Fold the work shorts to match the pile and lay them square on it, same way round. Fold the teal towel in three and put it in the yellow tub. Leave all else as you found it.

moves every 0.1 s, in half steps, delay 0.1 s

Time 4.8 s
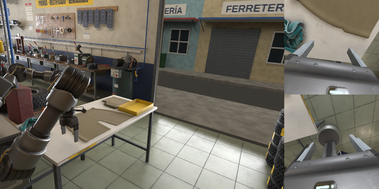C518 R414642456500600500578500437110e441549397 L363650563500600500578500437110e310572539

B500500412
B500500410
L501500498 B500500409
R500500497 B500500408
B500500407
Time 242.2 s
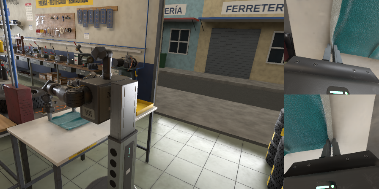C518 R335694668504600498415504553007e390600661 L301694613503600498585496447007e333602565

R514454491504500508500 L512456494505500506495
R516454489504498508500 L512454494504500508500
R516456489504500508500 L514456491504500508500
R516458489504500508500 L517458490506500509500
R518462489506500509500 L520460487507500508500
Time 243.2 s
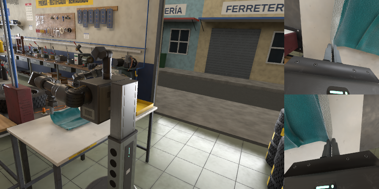C518 R343676663490599506416488552004e404584678 L310676608490599506584512447004e321584546

R527478480509500514500e527474520 L528476483508500513500
R528480483508500513500 L528480483508500513500
R524486485506500509500 L522486487506500509500
R517490490504500505500 L516490489505500506500
R508496493503500502500
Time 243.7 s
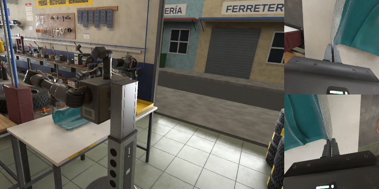C518 R349671659480597512417477551004e409579682 L316671605480597512583523448004e319580541

L502500497
hold
hold
hold
hold
B499500500
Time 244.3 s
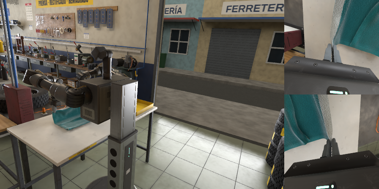C518 R350671658480597513417476551004e409579682 L316671604480597513582524449004e319580540

B491500500
R502500501500500503500 B476500500
R504496498 B460500500
B449500500
L513490492502500504500 B445500500
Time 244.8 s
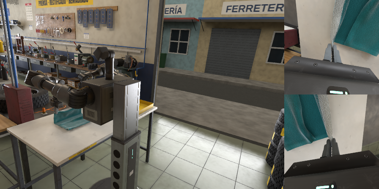C518 R361671652480597512417476551004e421579675 L327671597480597512583523449004e331580533

Le504494505 B447500500
B457500500
B474500500
hold
hold
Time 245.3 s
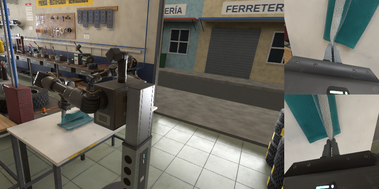C518 R378670641479597513418475551004e437579666 L344670587479597513582525449004e347579524

hold
hold
hold
hold
hold
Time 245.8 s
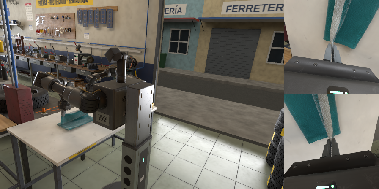C518 R377670642479597513418475551004e437579666 L344670587479597513582524449004e346579524

R499502502
hold
hold
hold
hold
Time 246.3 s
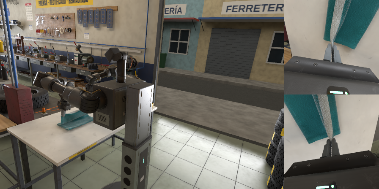C518 R377671642479597513418475551004e437579666 L344671587479597513582524449004e346579524

R502502497502500504500 L504502498502500504500
R506504495506500509500 L506504495506500509500
R513506490509500514500 L513508490509500514500
R517510490511500516500 L516510489512500517500
R518512489512500517500 L518514489511500518500
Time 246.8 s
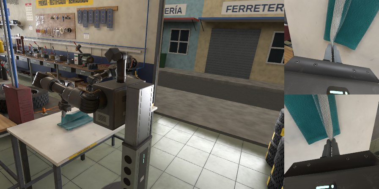C518 R379672640472594517420467550004e437580667 L345672586472594517580533450004e346580523

R516516489511500518500 L516516489511500518500
R517516488513500520500 L517518490511500518500
R516518489511500518500 L516516489513500520500
R516518489513500520500 L516518489513500520500
R514522491513500520500 L516522489513500520500
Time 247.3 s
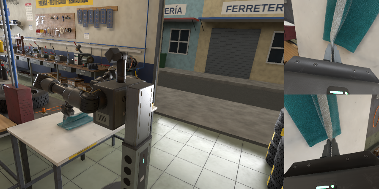C518 R383676638459587526426451546004e436584667 L349676584458587526574549454004e346583525

R517526490513500520500 L517526490511500518500
R516528492514500518500 L514526491510500520500
R513526492511500518500 L513526492510500520500e522524544
R512526491511500518500e462530464 L512528491513500520500e529516554
R512526494511502518500e458526456 L510528493511500518500e537518560
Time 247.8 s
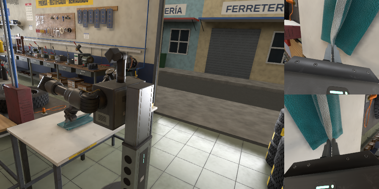C518 R386682636446577533434437541004e430591662 L352682582446577534565564459004e350589534

R510526493511500516500e452522447 L510526493510500517500e540516560
R506520495510500513500e457516450 L506520495508500513500e536514552
R502516497507500510500e464510455 L504514495507500510500e533510542
Re479504472 Le522506527
R503506500 L503506500
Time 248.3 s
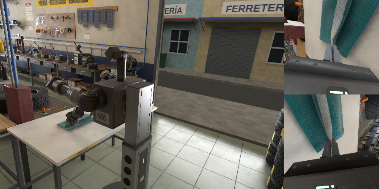C518 R388687635439569538441428537004e422595652 L354687580439569538559572463004e357592546

hold
hold
hold
hold
R500500500500500500512 L498500499500500500512
hold
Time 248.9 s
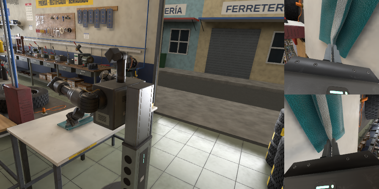C518 R388687635439569538441428537004e421594651 L354687581439569538559572463004e357592546

hold
hold
hold
hold
hold
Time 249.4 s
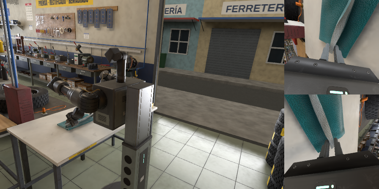C518 R388687635439569538441428537016e421594651 L354687581439569538559572463016e357592545

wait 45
R500498500500500497512 L501498498498500499512
R501496498496500492500 L501496498495500494500
R504494498491500486519 L504494498491498486514
R507498498487500480500 L505498496487500480500
R509502494485500476505 L511504496485500476504
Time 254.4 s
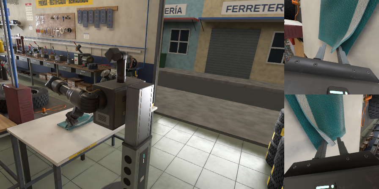C518 R389686635445576535436435540035e426591657 L355686580444575534564566460036e354589541

R512506491484500475500 L513506492485500474500
R514508488484498475504 L514508491485500474504
R516508489484498475500 L516508489485500474500
R517508488484500475503 L520508490484500475500
R520506487484500475500e516488515 L521506488484500475500
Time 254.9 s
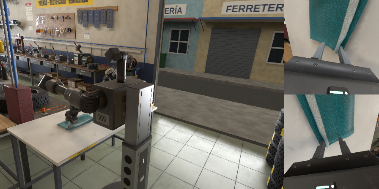C518 R392688633462589524424455547046e432589663 L358688578461589524576546453044e349587532

R524506485484500475500e511486508 L524506485485500476505
R528504483484500475500 L526506482486500475500e492492481
R530504480484500475504 L530504480485500474500
R533504480485500476500 L531502478484500475500
R534502481486500479500 L533502480487500478500
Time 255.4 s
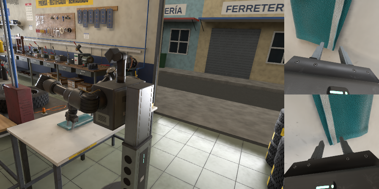C518 R398689628480597512417477551050e434587665 L364689574480597512583523449049e347585528

R534502481490500483500 L534502478490500483500
R532500481492500487500 L532500481492500487500
R527498480494500488500 L529498482493500490500
R520496487493500490500 L520496487493500490500
R510492493 L512492491
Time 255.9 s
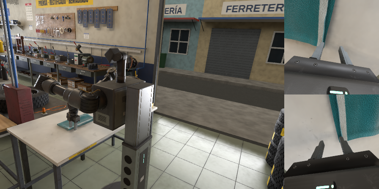C518 R405689624492600505415490552050e435587666 L372689570492600505585510448049e346586526

R504486498498500496500 L504486498498500496500
R502478497498500496500 L503478500497500498500
R502470497 L501470498
R501468498 L501468498497500498500
R502470501498500499500 L501472498
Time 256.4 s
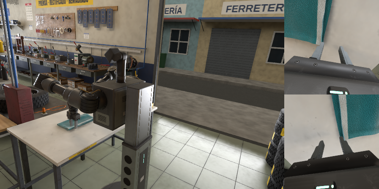C518 R406684624494600504415493552050e436583666 L372684569494600503585507448049e346582525

R500476500 L500476500500500497500
R500484500 L500484500
L500492500
hold
hold
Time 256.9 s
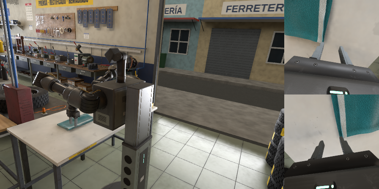C518 R406680624495600503415494552050e437580666 L372680569495600503585505448049e346579524

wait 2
R492498504500500497500 L494500505
R484498508 L486500512
R472500514 L477500520498500499500e502494504
R465502516498500499500 L471500526498500496500
R461502518 L468500529
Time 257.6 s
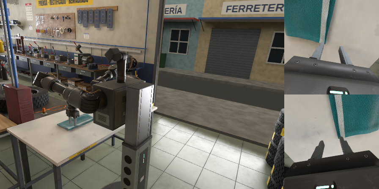C518 R402680626496600503415495552050e436581666 L369680572496600502585505447049e347579525

R461500518497500498500e492498491 L468500529
R462500517 L468502529498500499500
R461502518500500497500 L468502526
R461504518 L467504528498500499500
R461508518498500499500 L468506529
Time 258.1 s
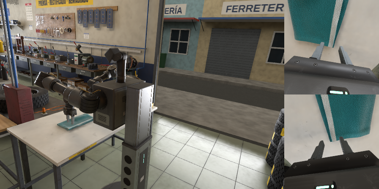C518 R393681630499600501415498552050e434581664 L362681579498600501585502447049e348580528

R460512517498500499500 L467512530500500497500
R460516517 L468516529
R462520517 L468520526
R468522513500500500500 L473522522500500500500
R474528511 L477528518
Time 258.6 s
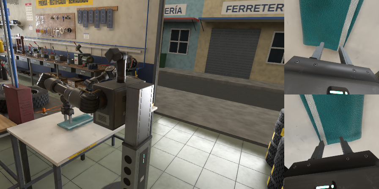C518 R384684634500600500415499552050e430585661 L354684585500600501585501447049e349585532

R480532510 L482532514
R488534509500500500500 L487536508500500500500
R494534505 L494534505e504518511
R498528503 L497528500
R500522500 L500520500
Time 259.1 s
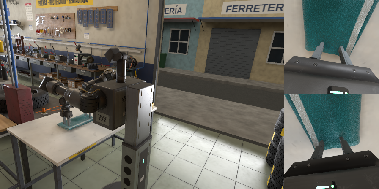C518 R380692636500600500415500552050e428591659 L350692588500600500585500447049e350590535

hold
L500506500
R500504500
hold
hold
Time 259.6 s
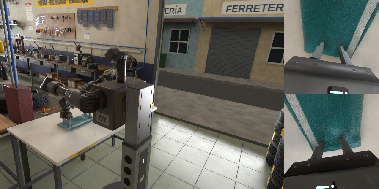C518 R380694636500600500415500552050e427592659 L350694588500600500585500447049e350591535

B497500500
B490500500
B478500500
B465500500
B454500500
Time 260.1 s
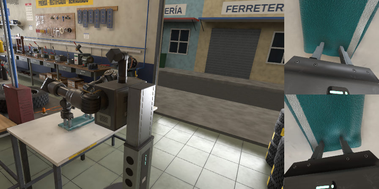C518 R386694632500600500415500552050e434592655 L356694584500600500585500447048e357591531

B445500500
L505502496 B439500500
B434500501
B432500501
B431500500
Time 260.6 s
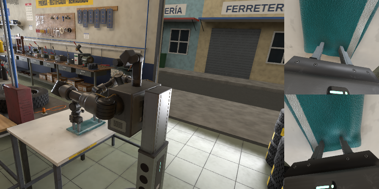C518 R413694615499600500415499552050e461592638 L384694567500600500585501447048e384591514

B432500500
B436500500
B442500500
B452500500
B460500500
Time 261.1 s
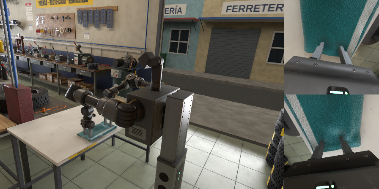C518 R441693598499600500415499552050e487592622 L411693550499600501585501447048e410591498

B472500500
B484500500
hold
hold
hold
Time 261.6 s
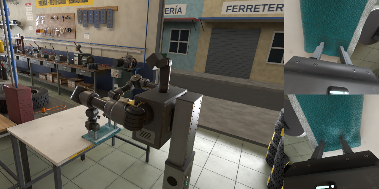C518 R447694594500600500415500552050e494592618 L418694546500600500585500447048e417591494

hold
hold
hold
hold
R500500500 L500500500
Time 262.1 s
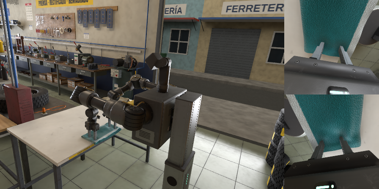C518 R447694595500600500415500552050e494592618 L417694546500600500585500447048e417591494

R500496500 L499496502500500500503
R500490500502500501500 L499490502502500501500
R500480500500500503504 L500480500500500503506
R503470500502500504500 L502470497502500504500
R507464498505502506509 L505464496504500508505
